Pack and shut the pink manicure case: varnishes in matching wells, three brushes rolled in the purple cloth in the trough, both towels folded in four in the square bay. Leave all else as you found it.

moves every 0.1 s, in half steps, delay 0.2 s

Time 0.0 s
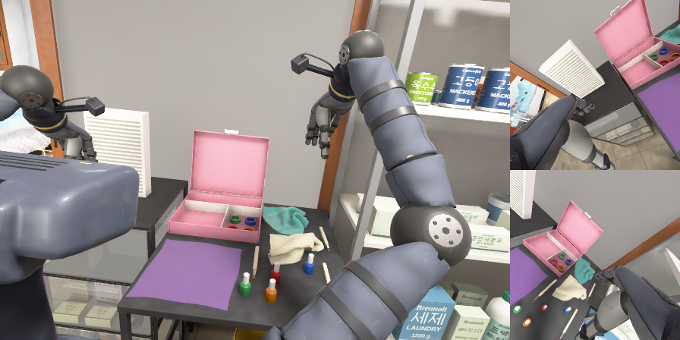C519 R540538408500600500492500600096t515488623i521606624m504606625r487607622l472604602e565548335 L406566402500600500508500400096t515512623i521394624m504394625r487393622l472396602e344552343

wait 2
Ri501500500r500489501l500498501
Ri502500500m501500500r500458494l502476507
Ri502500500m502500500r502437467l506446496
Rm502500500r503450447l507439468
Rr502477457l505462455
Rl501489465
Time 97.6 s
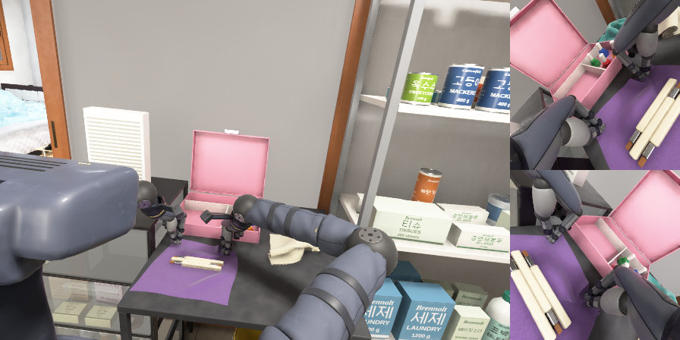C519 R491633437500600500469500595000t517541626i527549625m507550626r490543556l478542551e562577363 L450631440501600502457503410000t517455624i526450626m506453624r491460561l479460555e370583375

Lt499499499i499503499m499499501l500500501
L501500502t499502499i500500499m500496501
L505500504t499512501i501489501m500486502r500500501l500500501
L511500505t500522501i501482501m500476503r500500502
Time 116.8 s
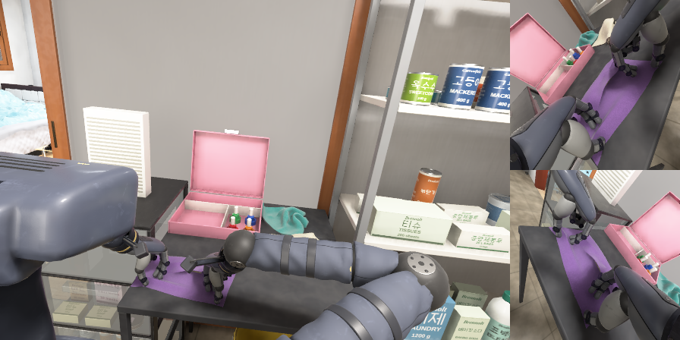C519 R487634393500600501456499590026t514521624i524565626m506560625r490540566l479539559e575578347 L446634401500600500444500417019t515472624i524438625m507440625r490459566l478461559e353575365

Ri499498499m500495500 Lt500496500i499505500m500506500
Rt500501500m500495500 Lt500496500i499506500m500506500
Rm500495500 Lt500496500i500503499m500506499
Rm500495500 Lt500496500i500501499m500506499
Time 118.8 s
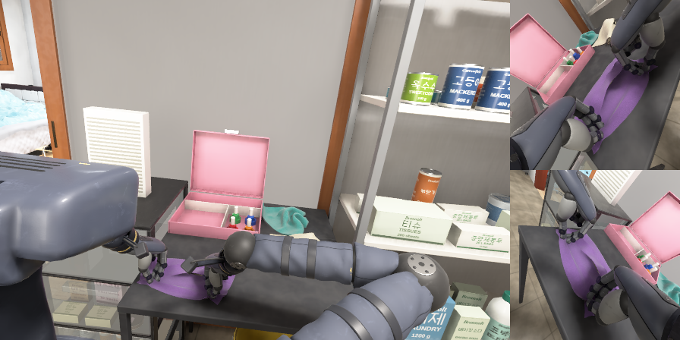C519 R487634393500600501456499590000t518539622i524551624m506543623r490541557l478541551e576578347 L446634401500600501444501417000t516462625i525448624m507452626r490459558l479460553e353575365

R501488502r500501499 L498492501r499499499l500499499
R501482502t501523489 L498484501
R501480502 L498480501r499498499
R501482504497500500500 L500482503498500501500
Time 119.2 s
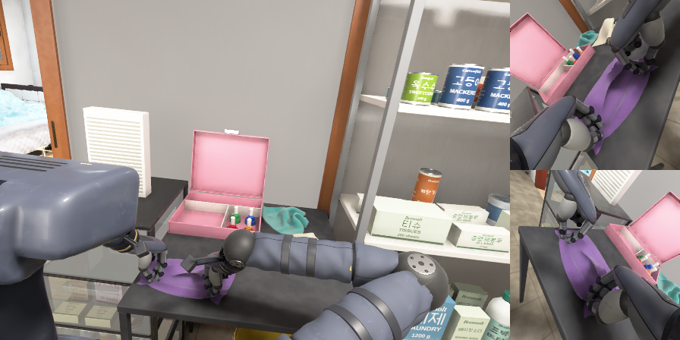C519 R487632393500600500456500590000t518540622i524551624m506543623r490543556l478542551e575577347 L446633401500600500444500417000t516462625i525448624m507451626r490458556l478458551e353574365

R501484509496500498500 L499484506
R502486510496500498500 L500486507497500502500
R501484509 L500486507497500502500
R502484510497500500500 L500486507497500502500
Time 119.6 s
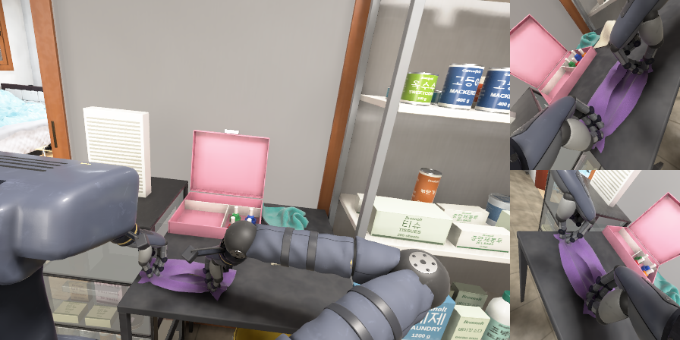C519 R487629394501600498456502590000t519540622i525551624m506543623r490543556l478542551e575575347 L446629402500600499444499417000t516462625i525448624m507451626r490457556l478458551e354572365

R502486510496500498500 L500486507497500502500
R502486510496500498500 L500486507
R503488508e496486498 L499488506498500501500
Re496490498
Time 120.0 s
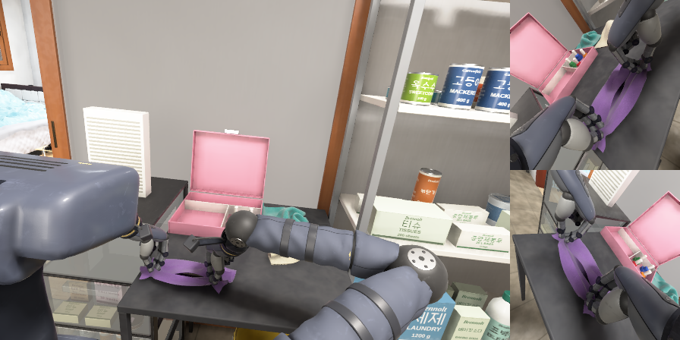C519 R487625396502600496456504590000t519540622i525551624m506543623r490543556l478542551e574574348 L446626404498600496444496417000t516462625i525448624m507451626r490457556l478458551e355571365

hold
hold
hold
R500496507 L499498506
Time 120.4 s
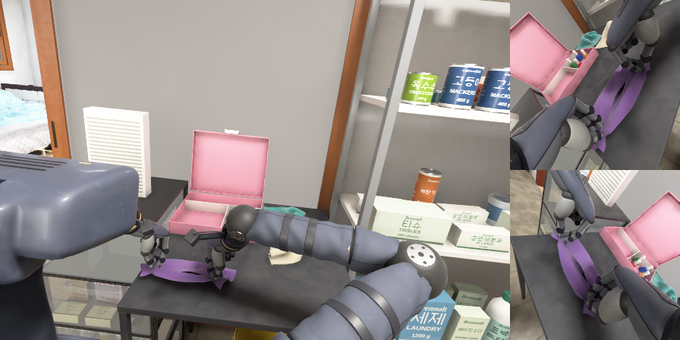C519 R488624397502600496456505590000t519540622i525551624m506543623r490543556l478542551e573572347 L446625404498600495445495417000t516462625i525448624m507451626r490457556l478458551e355571365

R502492513 L499494508
R502490516 L500492510
R502488516t500522490 L500490510
R503488515 L500490510
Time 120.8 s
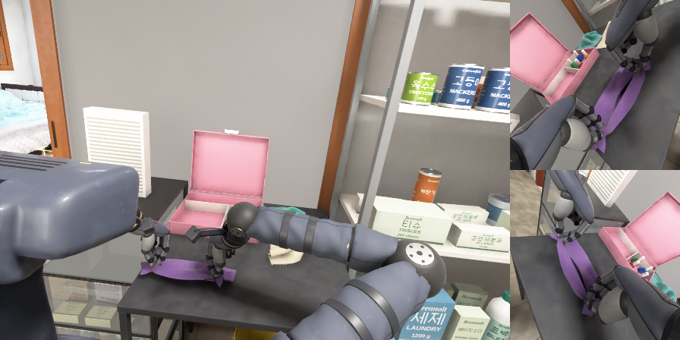C519 R488623399502600495456505589000t519541622i525551624m506543623r490543556l478542551e573572348 L446623406498600496445495417000t516462625i525448624m507451626r490457556l478458551e356571365

R503488515 L500490510
R502490516i495487494 L500492510
R502490516 L501492512
R503492518499500498500t500521490i496486494 L501494512
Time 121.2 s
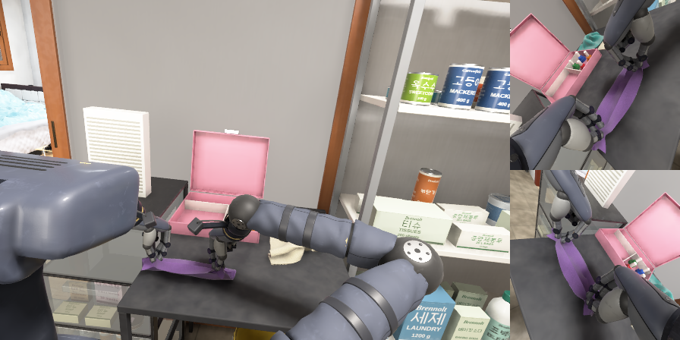C519 R488620403502600495456505590000t519542622i524552625m506542623r490543556l478542551e572571349 L446621408497600496445495417000t516462625i525448624m507451626r490457556l478458551e356570365

R504494519 L501496512
R502496520 L500498514
R502498520i495485493 L499498516498500501500
R502500520 L500500514
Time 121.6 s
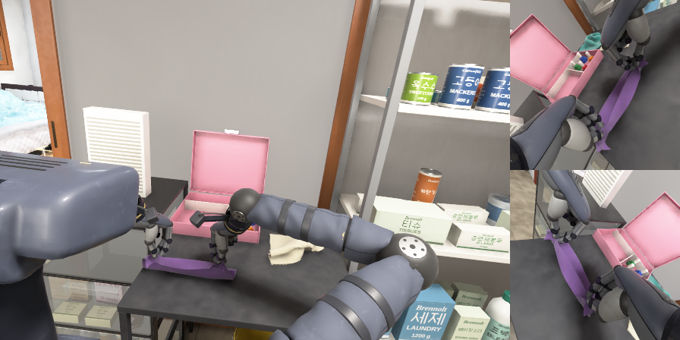C519 R489619407502600495456506589000t520545621i526553626m505541622r490543556l478542551e571571351 L447620411497600496445495417000t516462625i525448624m507451626r490457556l478458551e357571366

R501500519 L500500514e510496503
R501500519499500498500 L500502514
R504500519 L500502517
R504502519 L499504516498500501500
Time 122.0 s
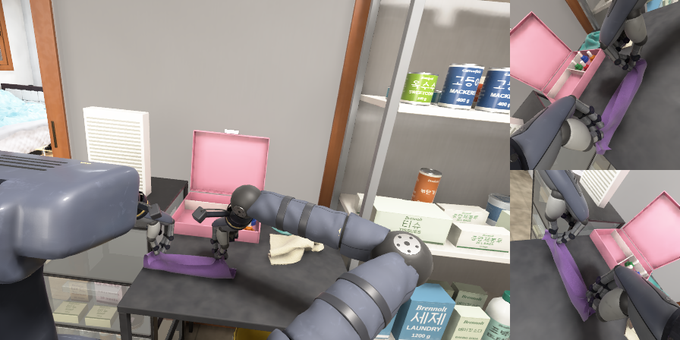C519 R489619411503600494456506589000t520547620i526554626m505539621r490543556l478542551e569571352 L447620414497600495445494417000t516462625i525448624m507451626r490457556l478458551e359570367

R501504519 L500504514
R501506519 L500506514
R503508518499500498500 L500506514
R503508518e493496507 L499508516
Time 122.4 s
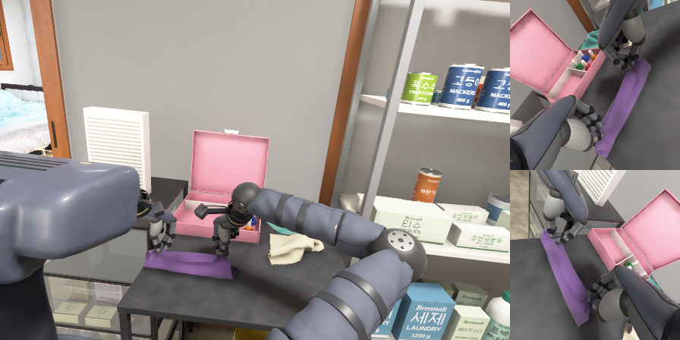C519 R489619415503600494456507589000t520547620i526554626m505539621r490543556l478542551e568571354 L447621417497600494445493417000t516462625i525448624m507451626r490457556l478458551e361571368

R502510516e493498507 L499508516500502503500
R502510516e495500506 L500510514
R503512518 L499510513
R502512516498500501500 L498510514
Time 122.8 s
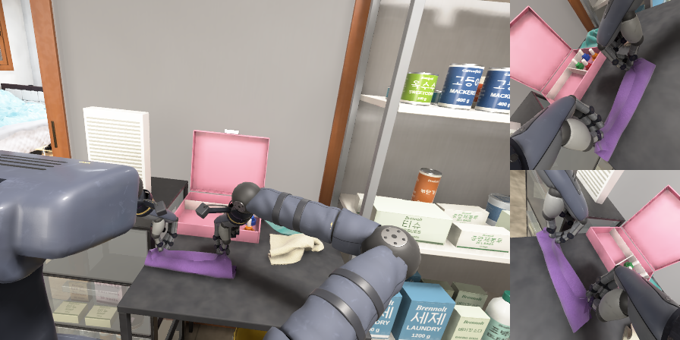C519 R490621419504600493456508589000t520547620i526554626m505539621r490543556l478542551e567571356 L447623420496600493444492417000t516462625i526448624m507451626r490457556l478458551e362573369

R502512516 L499510516
R503510518 L500510514498500501500
R503510518499502498500 L500508514
R502510516 L499508516
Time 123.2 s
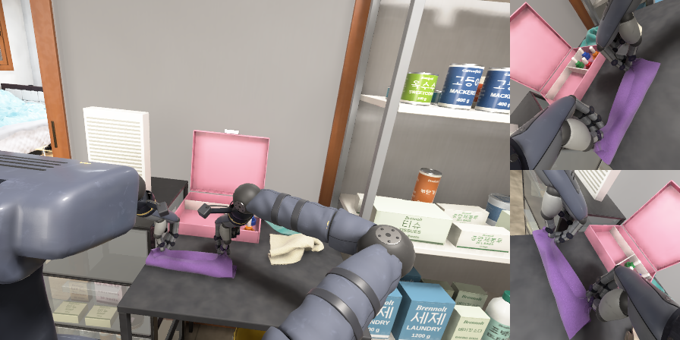C519 R490624423503600493455508589000t520547620i526554626m505539621r490543556l478542551e565572358 L447625424495600493444492417000t516462625i526448624m507451626r490457556l478458551e364574371

R502510516 L499508516
R503510518 L499508516
R503510518 L499508516
R503510518 L499508516
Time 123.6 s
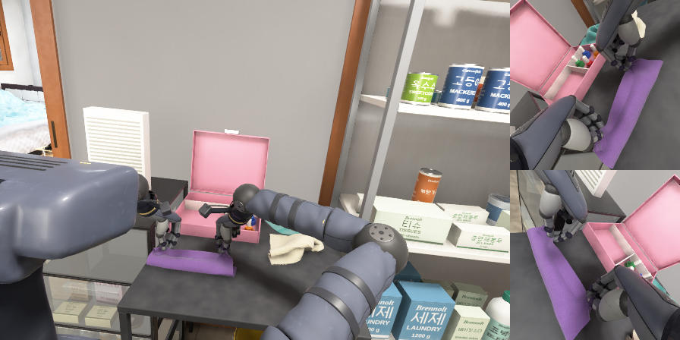C519 R490626426504600492456509589000t520547620i526554626m505539621r490543556l478542551e564572360 L448627427495600493444491417000t516462625i526448624m507451626r490457556l478458551e365576372

R503508518 L499508516
R502508516 L500508517
R502508516 L499508516
R502506510 L500504510
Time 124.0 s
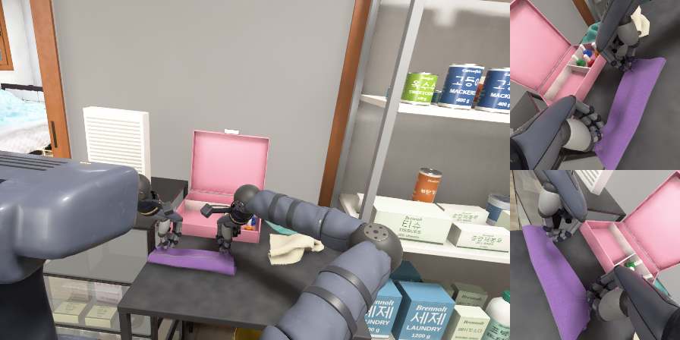C519 R490628430504600492456509589000t520547620i526554626m505539621r490543556l478542551e562573362 L448628430495600493444491417000t516462625i526448624m507451626r490457556l478458551e367578373

hold
hold
L497500500
hold
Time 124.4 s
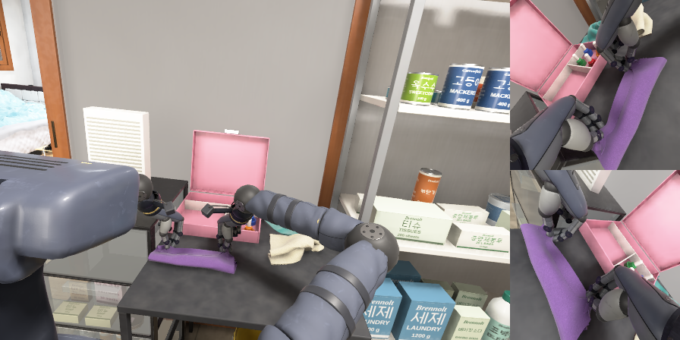C519 R490629431504600492456509589000t520547620i526554626m505539621r490543556l478542551e562574363 L448629432495600493444491417000t516462625i526448625m507451626r490457556l478458551e368578373

Rt499516492 Lt503469485i495511495m497516490
Rt498508496i496490495m500502499r500499502l500500501 Lt502478490i496506497m498509493r500501502l500501501
Rt496493502i498502499m501517504r500499504l501498505 Lt500496497i498495500m499494498r500501503l501501503
Rt495482504i499511500m501522504r500498508 Lt499510500i500488501m500483500r500502508l501502507
Rt495478505i500511500m501522504l501498506 Lt499513501i500488501m500483500r500501505l501502506
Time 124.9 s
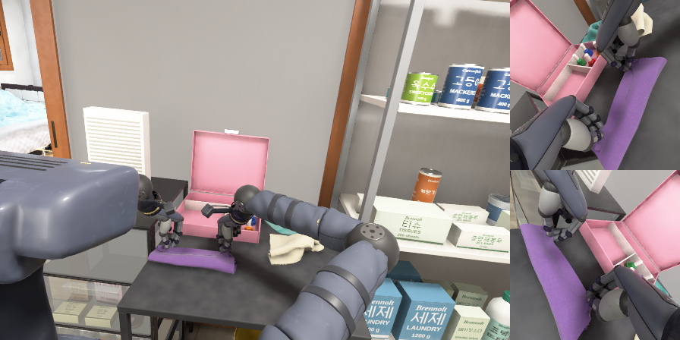C519 R490629431504600492456509589000t520547620i525555626m505540620r490542557l478542552e562574363 L448629432495600493444491417000t516461624i523446625m506450626r490458557l478459552e368578373

Rt494479504i499509500m501521503r500499505l500499504 Li500490500
Rt499493501m500509501l500500502 Lt500505500i500496500m500496500r500500502l500500502
Rt500499500i499500500m500503501r500500502l500500501 Lt500501500i500499500l500500502
Rt501502500m500498500l500500501 Li500501500m500501500r500500502
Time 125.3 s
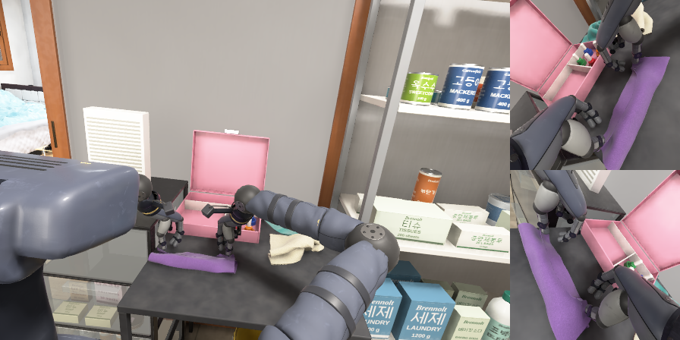C519 R491629431504600492456509590026t514525625i524566625m506567625r490540565l479539559e562574363 L448629432495600493444491417025t515473625i523433625m506433625r490459563l479461558e367578373

Rt500502500 Lr500500502
hold
Lr500501501
hold
R500498500t500496500i500504500m500503500 L500496500t500504500i500496500m500496500
R500484500t500488500i500512500m500512500 L500484500t500507500i500493500m500493500e502486496
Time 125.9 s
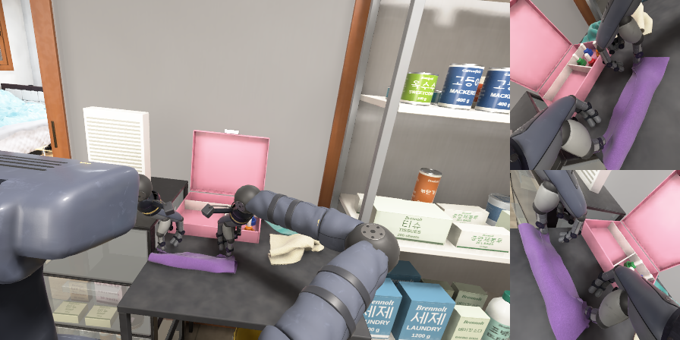C519 R491629431504600492456509590024t515527625i523566626m506567625r490540566l479539560e562574363 L448629432495600493444491417024t515473625i523434625m506434625r490460566l478461560e367578373

R498468501t500482500i500518500m500518500e497484495 L500468500
R498460501e495480496 L499458498
R496460498500502500500e495482496 L495456496
R487466492503510500500 L477458482502500499500
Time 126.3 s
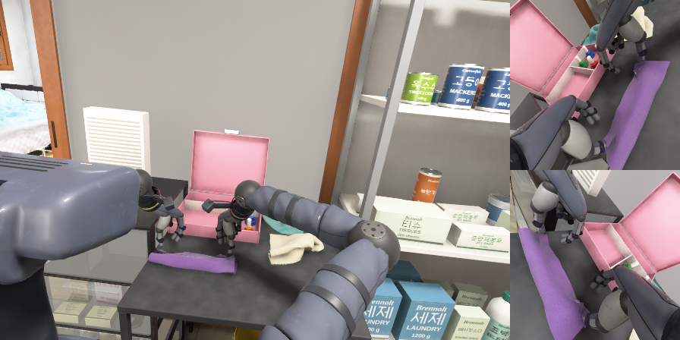C519 R491623432504600492456509590056t515512625i523583626m506583626r490540566l479539560e561571362 L448623432495600493444491417038t515479625i523427625m506427625r490460566l478461560e368575372

R476474487503520500500 L459458466503500498500
R467482481504526502500 L444458452503500498500
R462490478506530501500 L438464446503500498500
R463496475506530501500 L438466443503500498500
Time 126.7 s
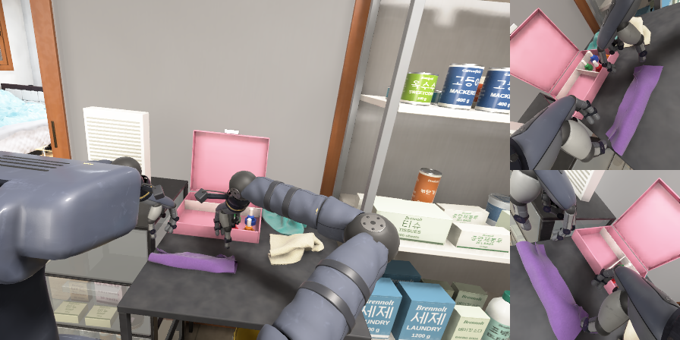C519 R486617429502600494468506595061t515509625i523585626m506585625r490540566l479539560e559567362 L440614425496600495444494417038t515480625i523427625m506427625r490460566l478461560e359571367

R462496478506530501500 L438466443503500498500e430490446
R462494478504532499500 L436466445503500498500e434492444
R462494478504530499500 L438468446502500496500e438498443
R466496480503526500500 L445472450502500496500
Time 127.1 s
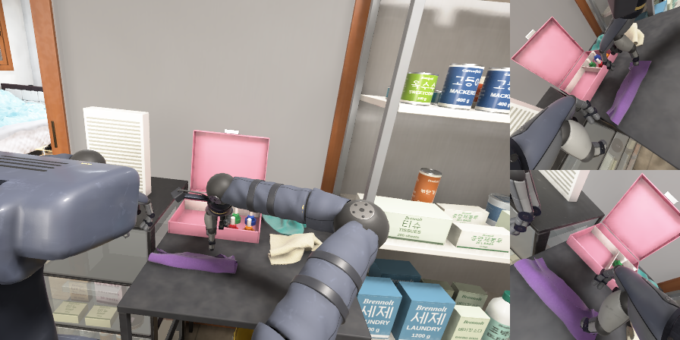C519 R478616424500600498491502600061t515509625i523585626m506585625r490540566l479539560e552561364 L427607413498600499444498417038t515480625i523427625m506427625r490460566l478461560e343569356

R474498484503522500500 L457476460502500499500
R486498490503512500500e477482502 L477486477
hold
L501500502
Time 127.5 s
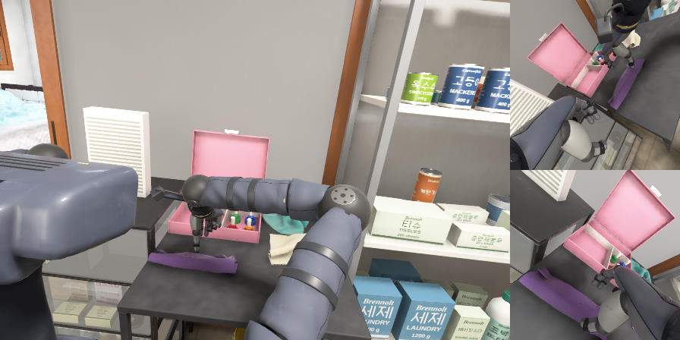C519 R472615421500600501506499600061t515508625i523585626m506585625r490540566l479539560e545556365 L417602405500600500444500417038t515480625i523427625m506427625r490460566l478461560e334570347

hold
hold
hold
R510500503500494500500t500508500i500492500m500491500 L516506513500498500500t500496500i500501500m500501500
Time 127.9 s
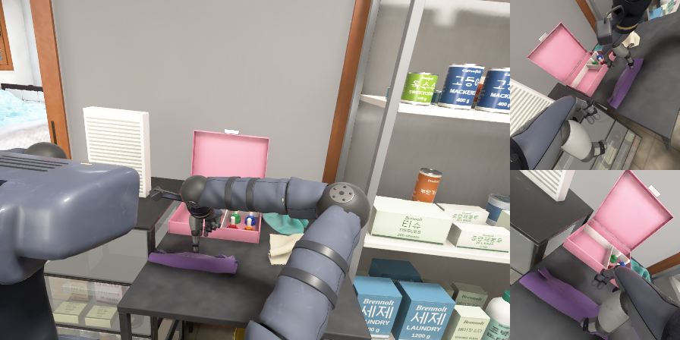C519 R472616421500600500506500600061t515508625i523585626m506585625r490540566l479539560e545556365 L417602405500600500444500417038t515480625i523427625m506427625r490460566l478461560e335570347

R521500505500486500500t500512500i500489500m500488500 L535514529500494500500t501488498i500505499m500505499r500500498l501500498
R530500508500480500500i500489500m500488500 L550520540500492500500t500495500i500502500m500502500r501500500l501500500
R534500510500476500500t500509500m500494500 L556520544500492500500t501488497i500506499m500506498r500500498l500500498
R531500510500476500500t500503500i500496500m500496500 L554522545500492500500t500505501i500500501m500500501r500500501l500500501e552490542
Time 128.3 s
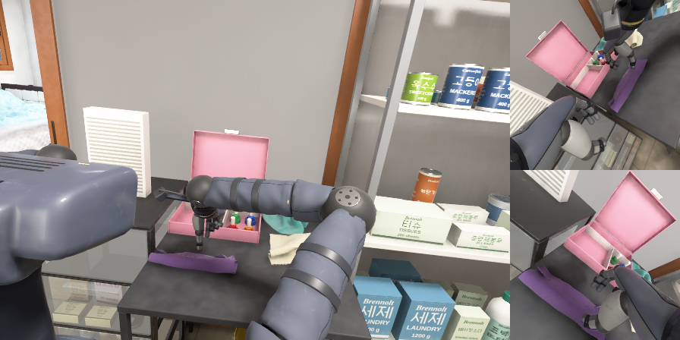C519 R476615422500600500497500600041t515518625i523575626m506574626r490540566l479539560e550558363 L424604410500600500447500415027t515472624i523430625m506430625r490460565l479461559e340569353

R531500510500476500500t500500499i500499500m500499500 L554522545502492499500
R531500510500476500500t501505499i500495499m500496499r500500499l500500499 L554520545503490500500m500498501
R531500510500476500500t500502500i500499500m500499500r500500499l501500500 L553522544500490500500
R527506510500482500500r500499500 L545528537500494500500
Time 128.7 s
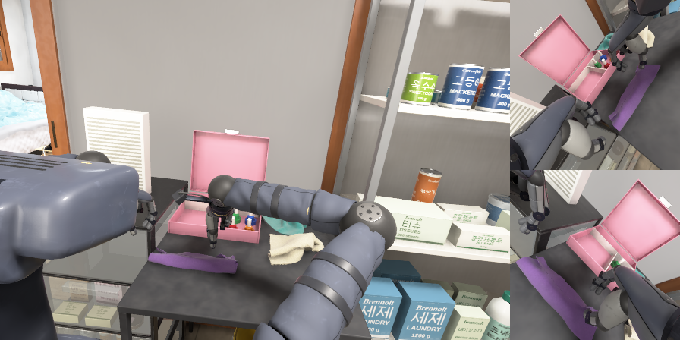C519 R483616424500600500479500598033t515522624i523571625m506570625r490540566l478539560e559564360 L435609420500600500453500412031t515476625i523430626m506430626r490460566l479461560e352568362

R519512509500488500500m500501500r500500501 L535536529502496499500
R509518509500492500500m500501500 L522538521
R503522508 L515538514
R502524506 L509534509e510506508
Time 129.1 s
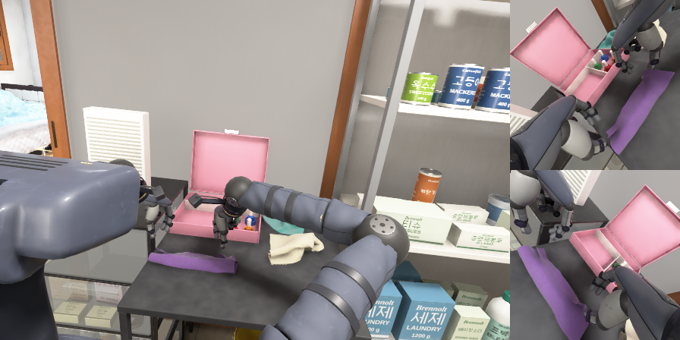C519 R487618426500600500469500595031t515524625i523570626m506570625r490540566l479539560e563568359 L443616427500600499456499410032t515476625i523430626m506430625r490460566l479461560e361571368

R501522502 L505532504e506506505
R500522500 L503524500
R500520500 L500524500
R500520500e498500501 L498522501
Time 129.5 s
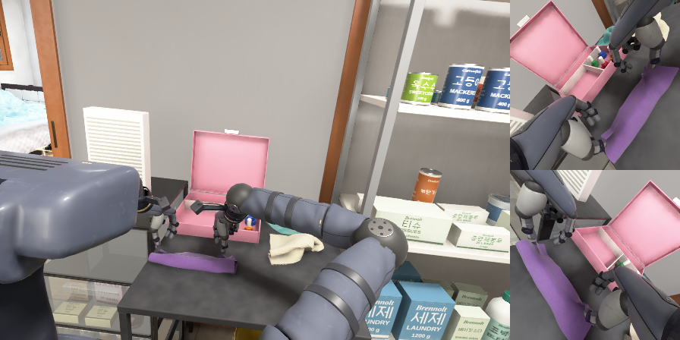C519 R487623427500600500468500595032t515524625i523570626m506570625r490540567l479539560e563570360 L445623428500600500456500410032t515477625i523430626m506430625r490460566l479461560e362573369

R500520500 L499522498
R499518498 L499520498
R499518498 L500518500
R500512500 L500512500
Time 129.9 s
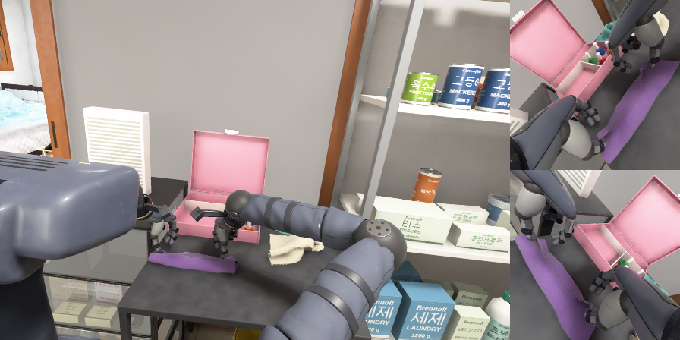C519 R487627427500600500468500595032t515524625i523570626m506570625r490540567l479539560e563570360 L445628428500600500456500410032t515477625i523430626m506430625r490460566l479461560e361575370

hold
hold
hold
R498500501t500506500i500494500m500495500 L500500503t500493500i500506500m500505500
R500502503 L502500506
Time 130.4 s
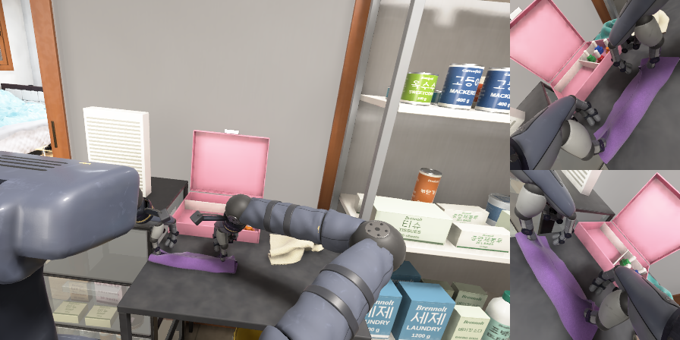C519 R487629427500600500468500595032t515524625i523570626m506570625r490540567l479539560e563571360 L445629428500600500456500410032t515477625i523430626m506430625r490460566l479461560e361576370

R498502504i500494500m500495500 L502502506t500494500i500507500m500505500
Rt500505500i500494500m500495500 L502502506t500495500i500507500m500505500
R498500501t500504500i500494500m500495500 L502500506t500495500i500507500m500505500
R498500501t500505500i500494500m500495500 L502500503t500495500i500507500m500505500
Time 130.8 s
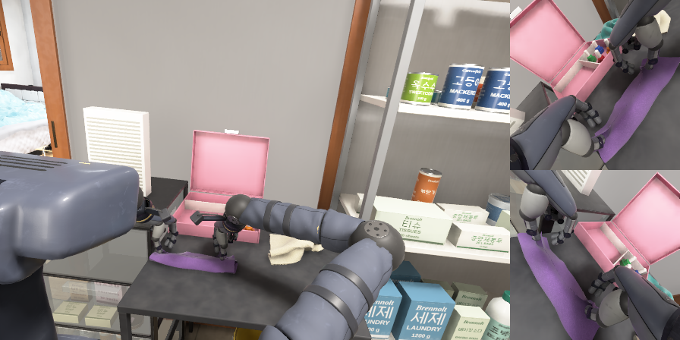C519 R487629428500600500468500595020t515529625i523564626m506565625r490540567l479539560e562571361 L445630429500600500456500410019t515470625i523437626m506435625r490460566l479461560e362576371

R498502501t500505500i500493500m500495500 L502500503t500495500i500507500m500505500
R498502501t500505500i500494500m500495500 Lt499495500i500507499m500505500
R498500501t500505500i500493500m500495500 L501500502t499495500i500508499m500505500
Rt500505500i500493499m500495500 Lt500494500i500507499m500505500
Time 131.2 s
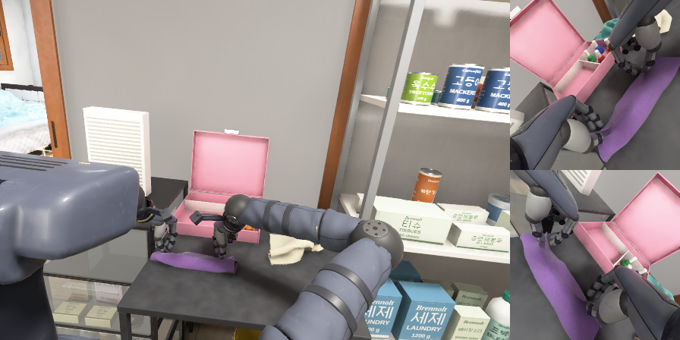C519 R487630428500600500469500595007t515535625i524556626m506559625r490540567l479539560e562571361 L445630430500600500456500410005t516464625i524445626m506442625r490460566l479461560e363577371

Rt500505500i500493499m500495500 Lt500493500m500505500
Rt500506500m500494500 Lt500493499m500505500
Rt500507500m500494500 Lt501492499m500506500
Rt500507499m500495499 Lt501493498i499503499m500502499
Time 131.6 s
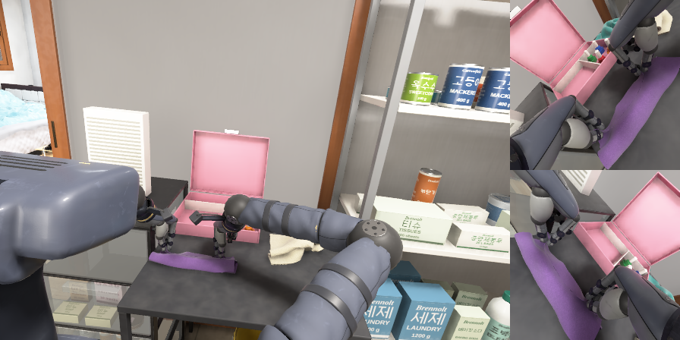C519 R487629428500600500469500595000t515539625i524549625m506553626r490540567l479539560e562571361 L446630430500600500456500410000t514460626i524451625m506448626r490460566l479461560e363577371

Rt501508497i498497499m499496498r500500499 Lt502484495i498507497m499507496r500500498l500500498
Rt502518494i497492497m499491495r500500497l500500498 Lt503475491i496510496m499511494r500500497
Rt503525490i496489495m498488493l500500497 Lt503474490i496511496m499512494l501500497
Rt503526490i496489495r500500497 Lr500500497
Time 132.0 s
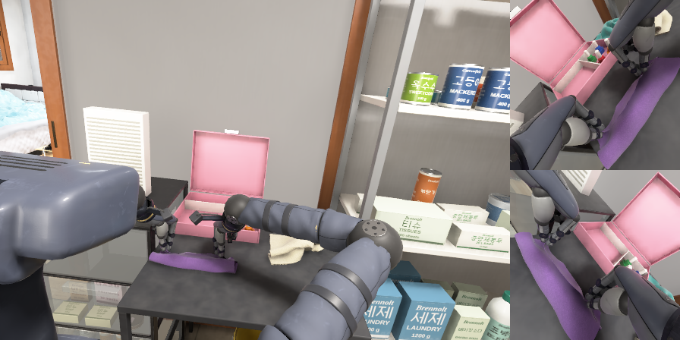C519 R487629428500600500469500595000t514540626i524549625m506550626r490540566l479539560e562571361 L446630430500600500456500410000t514458626i525453625m506449626r490460565l479461559e363577371

Rr500500497l501500497 Lr500500497l501499497
Ri496490496m497491495r500500497
Rr500500497l501501498 Lr500500497l500500498
Rr500500497l500500498 Ll500500498
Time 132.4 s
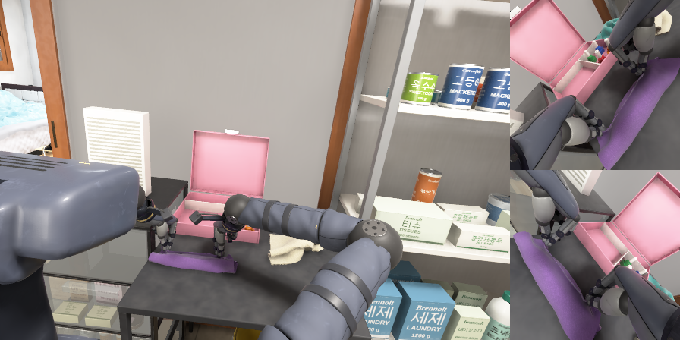C519 R487629428500600500468500595000t516544625i524548625m508547625r490540562l479539556e562571361 L446630430500600500456500410000t515457625i525454624m509449626r490460561l479460555e363577371

Rl500500498 Lr500499497l500500498
Rr500501497l500500498 Ll500499498
Rl500501498 Lr500499498
R501500504 L501500504r500499499l500499499
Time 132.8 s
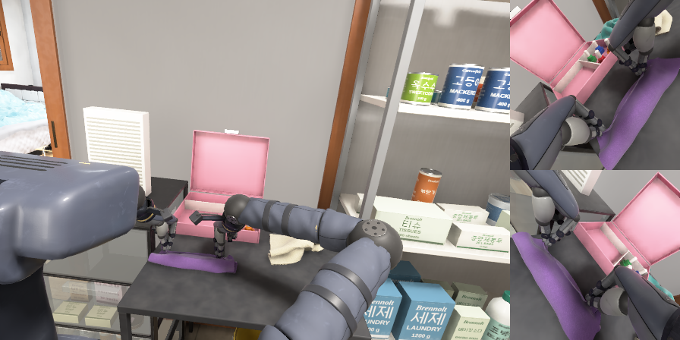C519 R487629428500600500469500595000t516543625i524548625m507547625r490540559l479539553e562571361 L446630430500600500456500410000t515457625i525454624m509449626r490460558l479460553e363577371

R502498510497500500500r499501499l500501499 L500498510498500501500l500499499
R502498513l500501499 L501498512r499499499
R502500513497500500500r500501499 L501498512498500501500r499499499
R501500512r500502499l500501499 L501500512498500501500
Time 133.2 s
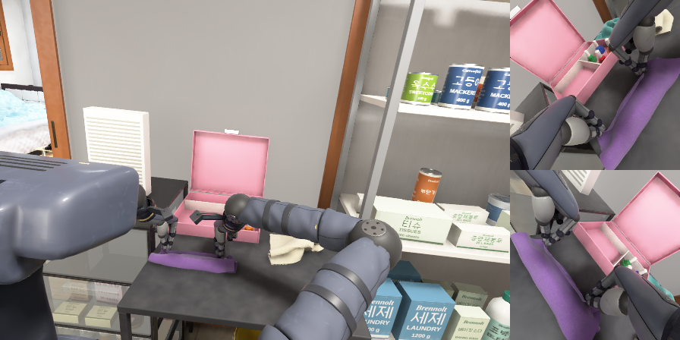C519 R487629430500600499469501595000t516543625i524548625m507547625r490541557l479541551e561571362 L446629432500600499456499410000t515457625i525454624m509449626r490459557l478459551e364577372

R502498513499500498500l500501500 L502500513498500501500r500499499
R500500514497500500500 L502500513497500502500
R500500514497500500500 L501500512
R502502513497500500500 L501502512498500501500
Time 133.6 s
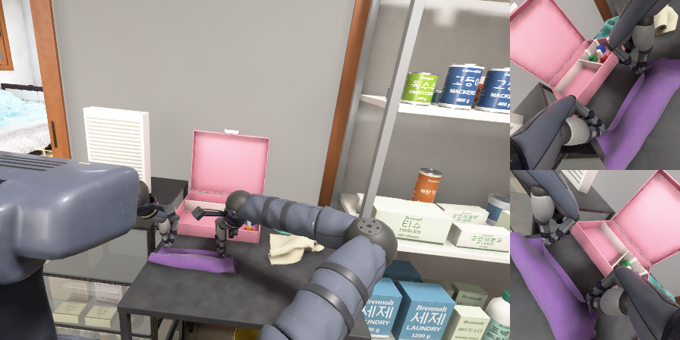C519 R487629432501600498469503595000t516543625i524548625m507547625r490543556l478542551e560571364 L446629434499600498456498410000t515457625i526454624m509449626r490458556l478458551e366578373

R502504513 L501504512498500501500
R502506513499500498500 L502506510498500501500
R504506512497500500500 L502506510498500501500
R502508510497500500500 L501506509497500502500
